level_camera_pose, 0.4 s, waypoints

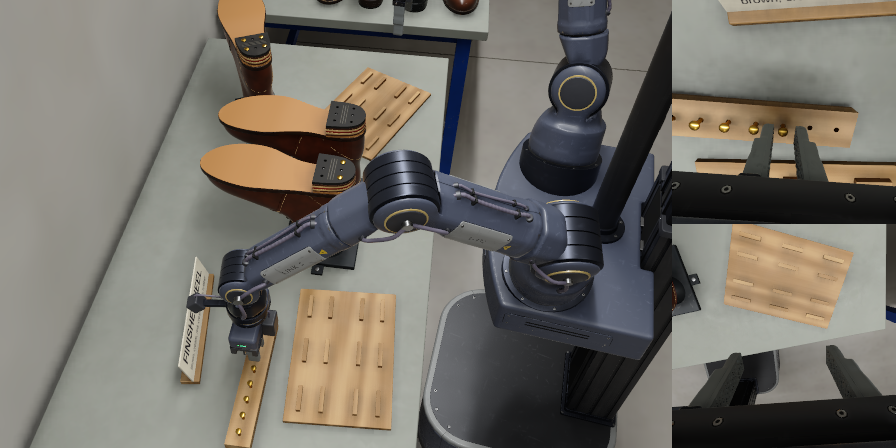R 133 897 1307, 0 100 0, 27 1 96, 82. L -156 1139 646, 0 100 0, 15 0 99, 20. Base. Camera 1189, -1 77 63, 100 1 0
R533724577500600500527501596082 L461785412500600500515500599020 B500500500

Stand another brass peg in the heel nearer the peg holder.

R533724577500600499527501596082 L461787411501600500515500599000
